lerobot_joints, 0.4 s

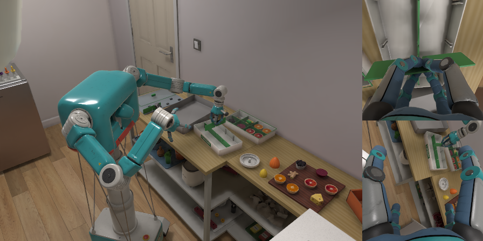R joints 59 44 -22 106 105 -85 67, 426 -96 410, -4 77 -64, 100 3 -4, 126, tips 0 -73 123, 72 0 123, 0 72 123, -72 0 123. L joints 48 46 -30 61 -116 98 -77, 531 409 117, -9 -9 -99, 2 -100 9, 1, tips 0 7 121, 7 0 122, 0 -7 122, -7 0 122. Torso joints 524. Base. Camera 804 -1185 1172, -25 80 -54, 96 28 -3
{"right_j1.pos": 58.7, "right_j2.pos": 43.8, "right_j3.pos": -22.2, "right_j4.pos": 106.2, "right_j5.pos": 104.6, "right_j6.pos": -84.6, "right_j7.pos": 67.2, "right_grip.pos": 100, "right_thumb_x.pos": 0.0, "right_thumb_y.pos": -72.6, "right_thumb_z.pos": 123.2, "right_index_x.pos": 72.4, "right_index_y.pos": 0.0, "right_index_z.pos": 123.3, "right_middle_x.pos": 0.0, "right_middle_y.pos": 72.4, "right_middle_z.pos": 123.3, "right_ring_x.pos": -72.4, "right_ring_y.pos": 0.0, "right_ring_z.pos": 123.3, "left_j1.pos": 47.8, "left_j2.pos": 45.7, "left_j3.pos": -30.5, "left_j4.pos": 61.4, "left_j5.pos": -115.9, "left_j6.pos": 98.2, "left_j7.pos": -76.9, "left_grip.pos": 1, "left_thumb_x.pos": 0.0, "left_thumb_y.pos": 7.2, "left_thumb_z.pos": 121.3, "left_index_x.pos": 7.5, "left_index_y.pos": 0.0, "left_index_z.pos": 122.4, "left_middle_x.pos": 0.0, "left_middle_y.pos": -7.5, "left_middle_z.pos": 122.1, "left_ring_x.pos": -7.1, "left_ring_y.pos": 0.0, "left_ring_z.pos": 122.1, "t1.pos": 524.1, "forward.pos": 0.0, "left.pos": 0.0, "turn_left.pos": 0.0}

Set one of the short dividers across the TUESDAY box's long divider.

{"right_j1.pos": 58.7, "right_j2.pos": 43.8, "right_j3.pos": -22.2, "right_j4.pos": 106.2, "right_j5.pos": 104.6, "right_j6.pos": -84.6, "right_j7.pos": 67.2, "right_grip.pos": 100, "right_thumb_x.pos": 0.0, "right_thumb_y.pos": -72.5, "right_thumb_z.pos": 123.2, "right_index_x.pos": 72.3, "right_index_y.pos": 0.0, "right_index_z.pos": 123.3, "right_middle_x.pos": 0.0, "right_middle_y.pos": 72.3, "right_middle_z.pos": 123.3, "right_ring_x.pos": -72.3, "right_ring_y.pos": 0.0, "right_ring_z.pos": 123.3, "left_j1.pos": 48.3, "left_j2.pos": 44.4, "left_j3.pos": -31.4, "left_j4.pos": 59.1, "left_j5.pos": -116.3, "left_j6.pos": 96.5, "left_j7.pos": -79.6, "left_grip.pos": 0, "left_thumb_x.pos": 0.0, "left_thumb_y.pos": -13.0, "left_thumb_z.pos": 105.9, "left_index_x.pos": -24.5, "left_index_y.pos": 0.0, "left_index_z.pos": 93.4, "left_middle_x.pos": 0.0, "left_middle_y.pos": 22.9, "left_middle_z.pos": 95.7, "left_ring_x.pos": 23.9, "left_ring_y.pos": 0.0, "left_ring_z.pos": 96.1, "t1.pos": 524.1, "forward.pos": 0.0, "left.pos": 0.0, "turn_left.pos": 0.0}
